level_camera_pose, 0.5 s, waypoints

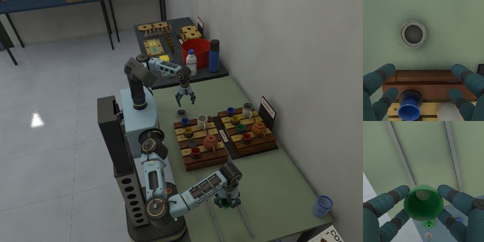R 154 1054 562, 1 100 -1, 100 -1 -6, 34, tips 18 -25 131, 19 26 131, -19 26 131, -19 -26 131. L -19 1077 1288, 1 100 -1, 98 -1 21, 71, tips 19 44 131, 19 -44 131, -19 -44 131, -19 44 131. Base. Camera 2072, -3 70 72, 100 4 0
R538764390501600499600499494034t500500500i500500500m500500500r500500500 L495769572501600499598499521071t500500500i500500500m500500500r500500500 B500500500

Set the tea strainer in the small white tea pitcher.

R526764429500600500600500494019t500502499i500495499m500495499r500505499 L487794583501600500598500521072t500501500
